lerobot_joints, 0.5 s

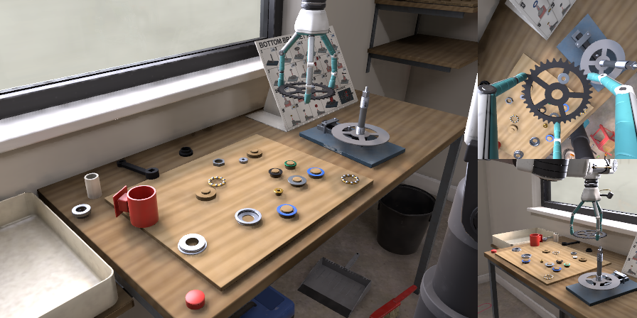R joints 56 69 -56 85 -102 90 11, 506 -446 193, 0 1 -100, -100 -2 0, 144, tips 0 -78 200, 67 39 200, -68 40 200. Torso joints 503. Base. Camera 0 506 532, 54 -70 -46, -79 -61 0
{"j1.pos": 55.5, "j2.pos": 69.1, "j3.pos": -56.5, "j4.pos": 85.1, "j5.pos": -101.7, "j6.pos": 89.7, "j7.pos": 11.3, "grip.pos": 82, "thumb_x.pos": 0.0, "thumb_y.pos": -78.3, "thumb_z.pos": 199.7, "index_x.pos": 67.1, "index_y.pos": 38.8, "index_z.pos": 200.1, "middle_x.pos": -68.4, "middle_y.pos": 39.5, "middle_z.pos": 200.2, "t1.pos": 503.3, "forward.pos": 0.0, "left.pos": 0.0, "turn_left.pos": 0.0}

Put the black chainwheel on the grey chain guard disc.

{"j1.pos": 55.0, "j2.pos": 74.4, "j3.pos": -56.1, "j4.pos": 87.4, "j5.pos": -99.3, "j6.pos": 89.2, "j7.pos": -15.3, "grip.pos": 74, "thumb_x.pos": 0.0, "thumb_y.pos": -63.9, "thumb_z.pos": 201.6, "index_x.pos": 49.1, "index_y.pos": 27.7, "index_z.pos": 202.2, "middle_x.pos": -48.9, "middle_y.pos": 28.1, "middle_z.pos": 202.8, "t1.pos": 503.3, "forward.pos": 0.0, "left.pos": 0.0, "turn_left.pos": 0.0}
